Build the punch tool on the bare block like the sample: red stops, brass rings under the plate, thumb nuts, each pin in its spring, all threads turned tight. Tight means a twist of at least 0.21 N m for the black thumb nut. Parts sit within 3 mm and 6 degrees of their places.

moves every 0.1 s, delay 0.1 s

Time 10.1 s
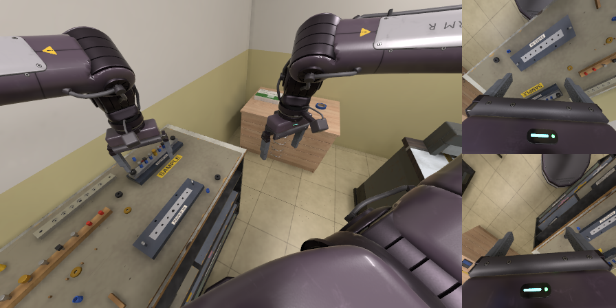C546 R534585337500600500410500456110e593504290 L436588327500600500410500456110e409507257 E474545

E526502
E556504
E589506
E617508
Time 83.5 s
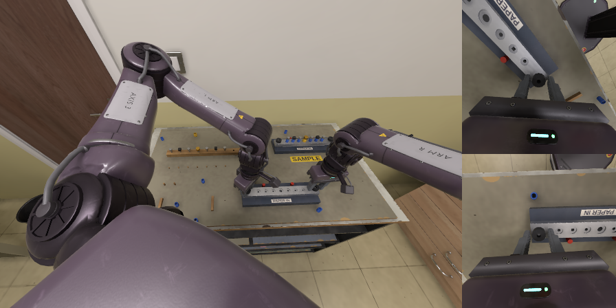C550 R580640324500600500402500480036e595542256 L512640321500600500442500419036e450536340 E536550

R500499498500447500500 L501499498500447500500
R500499499500447500500 L500499498500447500500
R500499499500447500500 L499500499500447500500
R500499499500447500500e496499503 L500500499500447500500e500506501
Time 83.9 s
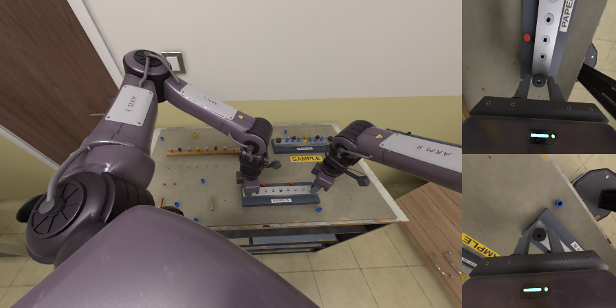C550 R580640324500600500448500414036e592536257 L512640321500600500520500402036e449539341 E536550

R500499498500447500500e499502501 L500499499500447500500
R501500498500447500500e499502501 L500499498500447500500
R500499498500447500500e499504502 L500499498500447500500
R499499498500447500500e500504501 L500499499500446501500
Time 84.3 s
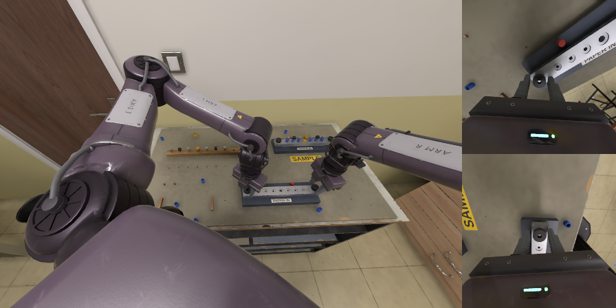C550 R580640324500600500528500404036e591535258 L512640321500600500585500448036e447542341 E536550

R500500499501447500500e499501501 L500500499500446500500
R500500499500446500500e498500502 L500500498500447500500e502504499
R500499498500446500500e498502502 L500499498500447500500e504496500
R500499498500447500500e500504501 L500499499500447500500
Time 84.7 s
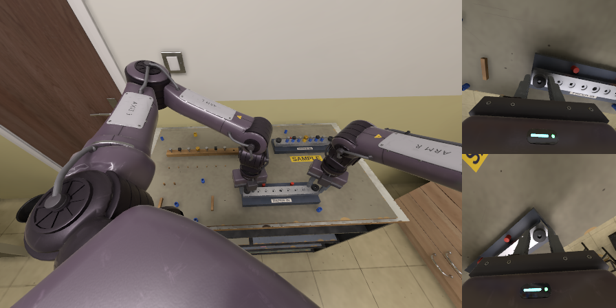C550 R579640324500600500589500455036e591535258 L512640321500600500596500527036e447544341 E536550

R500499498500447500500 L500499498500447500500
R500499499500447500500e497500502 L500499499500447501500e502503501
R500499499500447500500e500504501 L500499499500447501500e505495500
R500500498500447501500e500504501 L500499499500447500500
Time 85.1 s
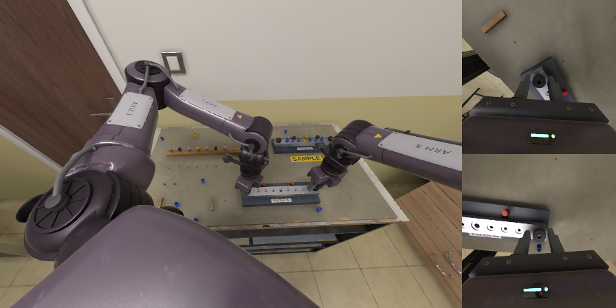C550 R579639324500600500594500534036e591534258 L512639321500600500546500589036e447544341 E536550

R500499498500447501500e498501502 L500499498500446500500
R500499498500447500500e498501502 L500500498500447500500e502502500
R500499499500449500500e499503502 L500500499500449500500e505495499
R500499499500461500500 L500499499500461500500
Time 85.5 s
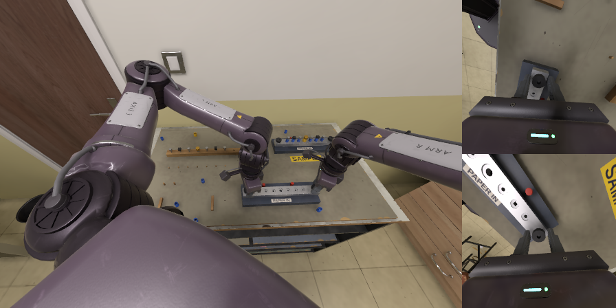C550 R579640324500600500539500592036e591534258 L512640321500600500467500594036e447544341 E536550

R501499498500475500500 L500499499500475500500
R500500498500487500500 L500499498500487500500
L500499498
hold
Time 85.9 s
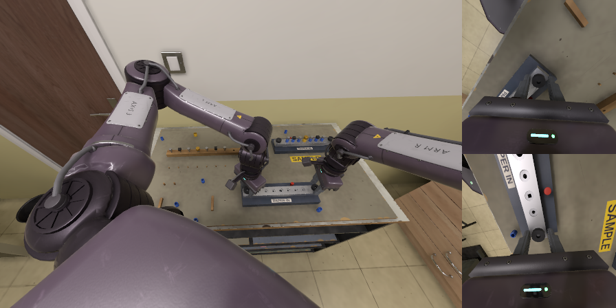C550 R579640324500600500507500600036e590533258 L512640321500600500437501578036e447544341 E536550

R500499498
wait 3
R500499498
hold
hold
R500499498501500500480 L501499499500500500480
hold
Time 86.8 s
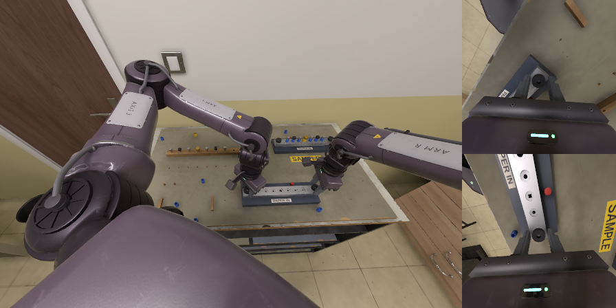C550 R579640324500600500507500600036e590533258 L512640321500600499438501578036e447544341 E536550

R500499498500500500500 L500500498
hold
hold
hold
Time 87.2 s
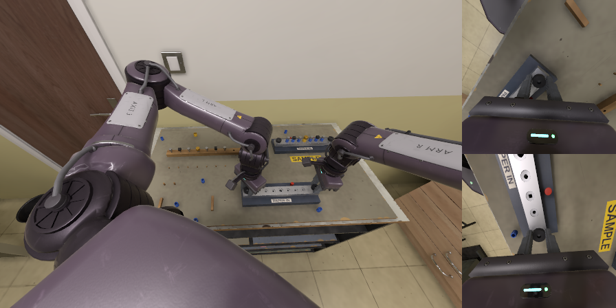C550 R579639324500600500507500600025e591533258 L512640321500600499438501578028e447544341 E536550

hold
hold
R500500499500512500500 L500499499501512500500
R500500499500534500500 L500499499501534500500e504493500
R500500498500549500500 L500499499500549500500
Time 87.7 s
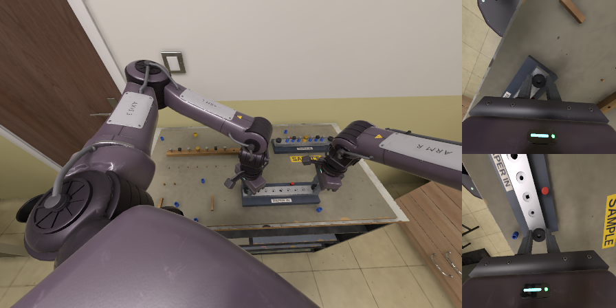C550 R579640324500600500522500598025e591534258 L512640321500600500450501587027e447544341 E536550

R500500498500553500500 L500499499501553500500
R500500498500553500500 L500499499501553500500e506492499
R500500498500553500500 L500499499501553500500
R500500498500553500500 L500499499501553500500
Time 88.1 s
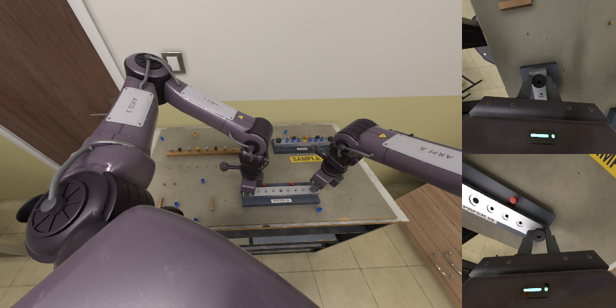C550 R580640324500600500586500552025e594540256 L512640321500600500528501596027e448541341 E536550

R500500498500554500500 L500499499500554500500e505491499
R500500498500553500500e500508501 L500499499500553500500
R499500498500553500500 L500499499500553500500
R499500498500553500500e497503503 L500499499500553499500
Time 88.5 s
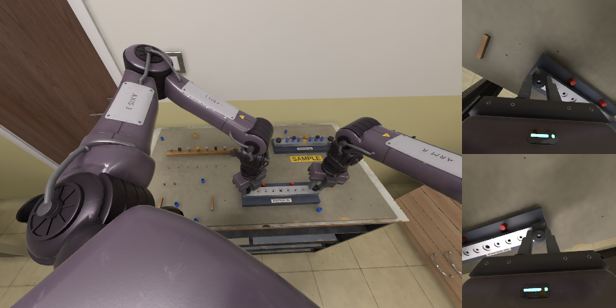C550 R580639324500600500596500472025e596545256 L512640321500600500589501545027e450537340 E536550

R499500498500553500500e498499502 L500499499500553499500
R499500498500553500500e498501502 L500499499500554499500
R499500498500553500500e498501502 L500499499500554499500
R499500498500553500500e498501502 L500499499500553499500
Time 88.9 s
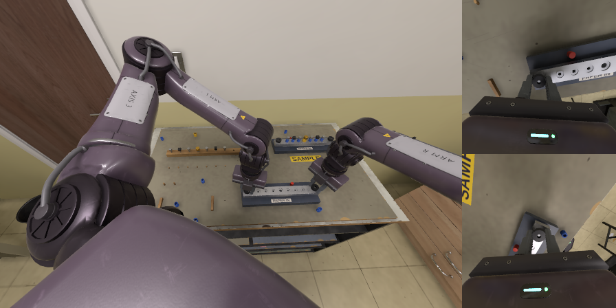C550 R580640324500600500545500411025e596545255 L512640321500600500593500465027e451533340 E536550

R499500498500553500500e497501503 L500499499500553499500e500501500
R499500498500554500500e497503503 L500499499500553499500
R499500499500554500500e497502503 L500499499500553499500
R499500499500553500500e496501503 L500499499500553500500e499503501
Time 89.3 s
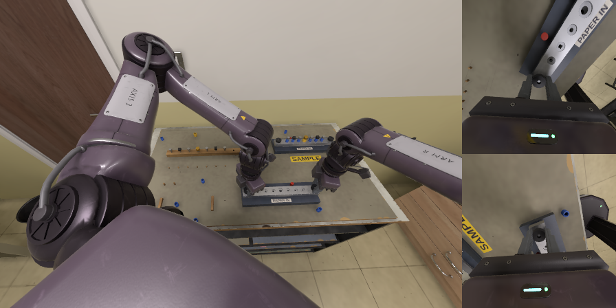C550 R580640324500600500465500406025e596546255 L512640321500600500538500408027e452532339 E536550

R499500499500553500500e497503503 L500499499499554500500
R499500499500553500500e497502503 L500499499499553500500
R499500499500553500500e497501503 L500499499500553500500e500503501
R499500499500554500500e498501502 L500499499500554500500
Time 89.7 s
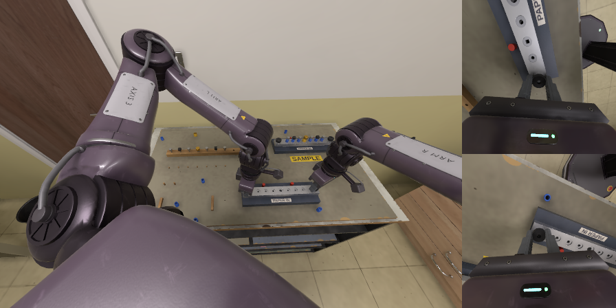C550 R580640324500600500408500461025e596546256 L512640321500600500458500409027e453531339 E536550

R499500499500554500500e498501502 L500499499499553500500
R499500499500553500500e498504502 L500499499500553500500e500503501
R500500499500553500500 L500499499500554500500
R500500499500546500500 L500499499500546500500
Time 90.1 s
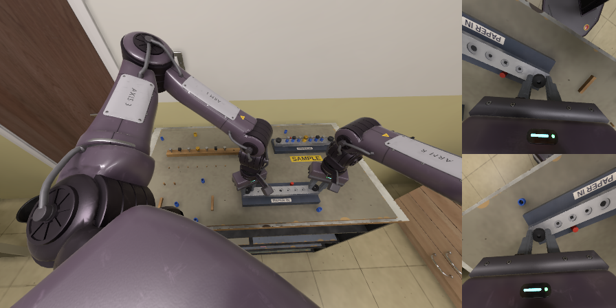C550 R579640324500600500409501541025e596546256 L512640321500600500405500469027e452532339 E536550

R500500499501532500500 L500499499500532500500
R500500499501519500500 L500499499500519500500
hold
hold
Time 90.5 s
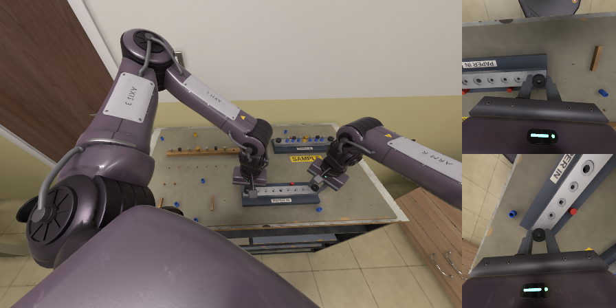C550 R579640324500600500434500575025e597550255 L512640321500600500401500511027e452530339 E536550

hold
R500500499500500500511 L500499499500500500510
L500499499500500500509
hold
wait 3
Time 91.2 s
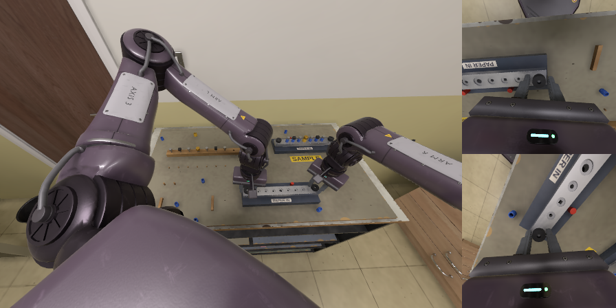C550 R579640324500600500434500576035e597550255 L512640321500600500401500511037e453530339 E536550

R500499498500488500500e496494503 L500499498500488500500
R500499498500466500500e496482503 L500499498500466500500
R500498499501451500500 L499499498500451500500
R499498499500447500500e493484504 L499500499500447500500
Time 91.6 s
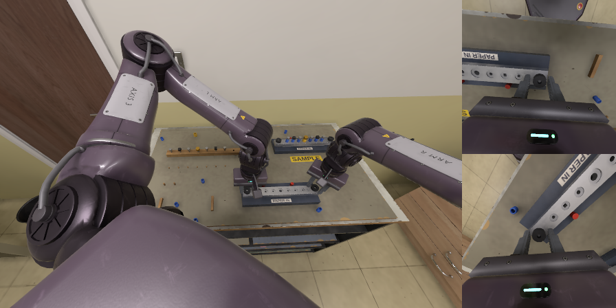C550 R579640324500600500418500557036e596546256 L512640321500600500401500487036e452532339 E536550

R499499499500447500500 L500499499500447500500
R500499498500447500500 L500499499500447500500
R501499498500447500500 L500500499500447500500e499508502
R500500498500447500500 L500500498500447501500
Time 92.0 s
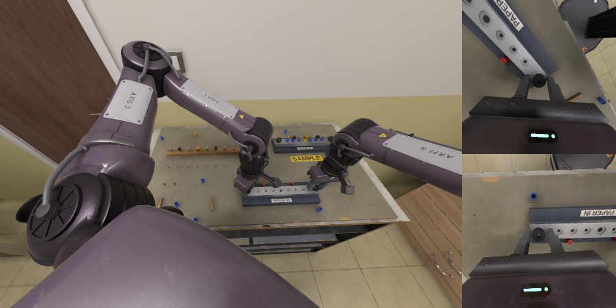C550 R580639324500600500402500479036e594539256 L512639321500600500442500419036e450536340 E536550

R499499499500447500500 L500499498500447500500
R500499498500447500500 L500499499500446500500e498508501
R500499499500447500500e497499502 L500499499500447500500
R500499498500447500500e501506501 L500499499501447500500
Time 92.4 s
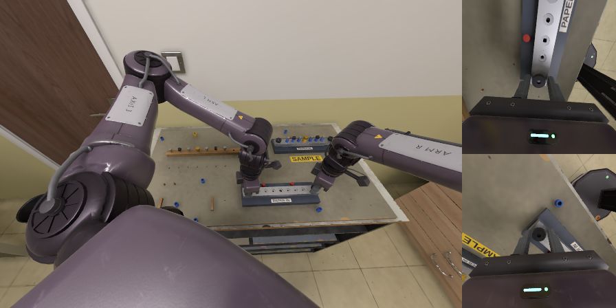C550 R579640324500600500448500414036e591534258 L512640321500600500520500402036e448540341 E536550

R501500498500447500500e500504501 L500500498500447501500
R500500498500447500500e498502502 L500500498500447500500
R500499499500446500500e498502502 L500499499500446500500
R500499499500446500500e499502501 L500499499500446500500
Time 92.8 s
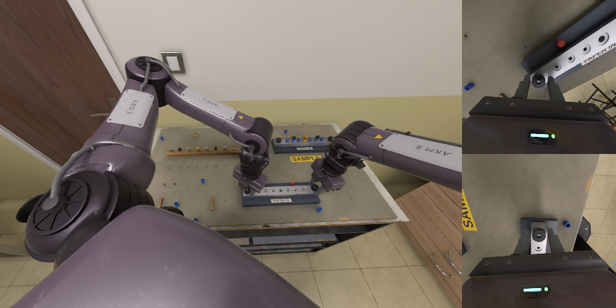C550 R579640324500600500527500404036e591535258 L512640321500600500585500448036e447543341 E536550

R499499498500447500500e498501502 L500499498500447500500
R500499498500447500500e498500502 L500499498500447501500e504498500
R500499499500447501500e498501502 L500499499500447501500e505495500
R500500498500447501500e498501502 L500499499501447500500
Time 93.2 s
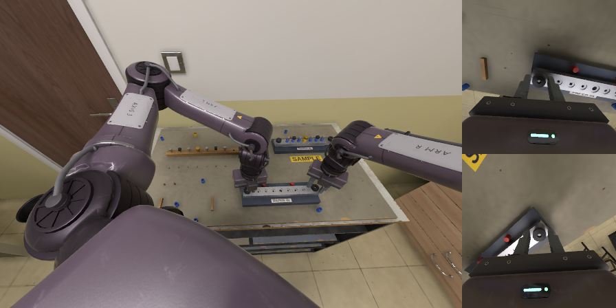C550 R580640324500600500589500455036e591535257 L512640320500600499596500527036e447544341 E536550

R500500498500447500500e499502501 L500500498501447500500
R500499499501447500500e499502501 L500500498500447500500e503499500
R500499499500447500500e499502501 L500499499500446500500e503495500
R501499498500446500500e499503502 L500499499500446500500
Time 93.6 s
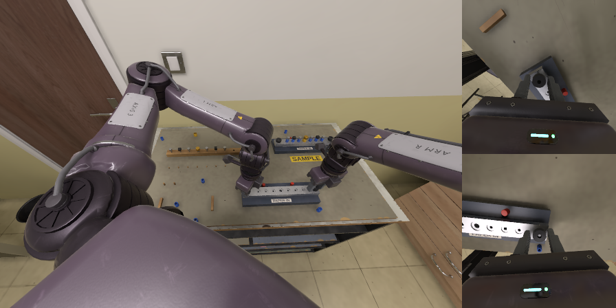C550 R579640324500600500594500534036e591534257 L512640321500600500546500589036e447544341 E536550

R500499498500446500500e499503502 L500500498500447500500
R500499498500447500500e498501502 L500499499500447500500e502498500
R500500498500455500500 L500499499500454500500e502494500
R500500499500468500500 L500499498500468500500
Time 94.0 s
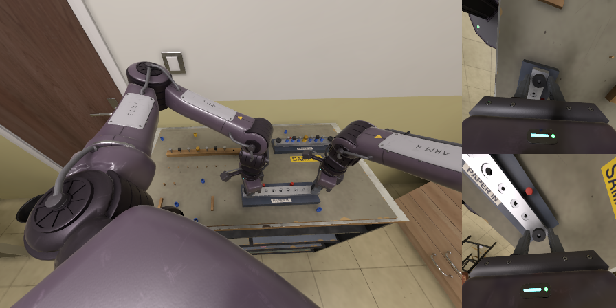C550 R580640324500600500539500592036e591535257 L512640321500600500466500594036e447544341 E536550

R500499499500481500500 L499499498500482500500
L499499499500492500500
hold
hold
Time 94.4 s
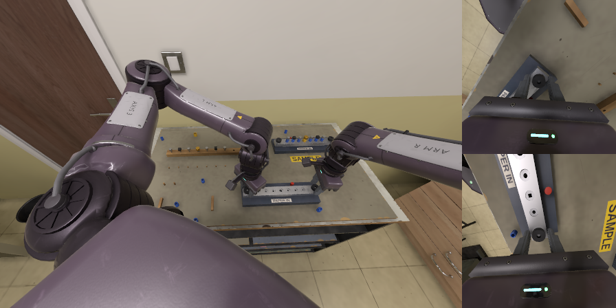C550 R580640324500600500507500600036e590532258 L512640321500600500437500578036e447544341 E536550

R500499498500500500480 L501499499500501500480
hold
hold
hold
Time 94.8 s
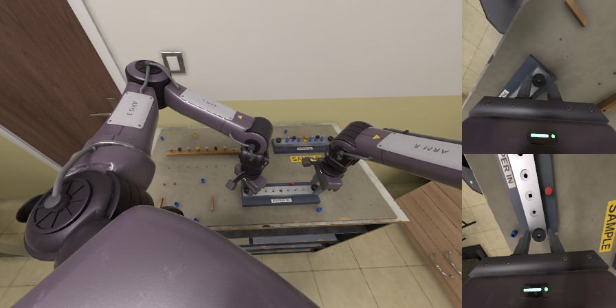C550 R580640324500600500507500600036e590532258 L512640321500600500438500578028e447544341 E536550

hold
hold
R500499499501504500500 L500500498500504500500
R500499499501522500500 L500500498500522500500
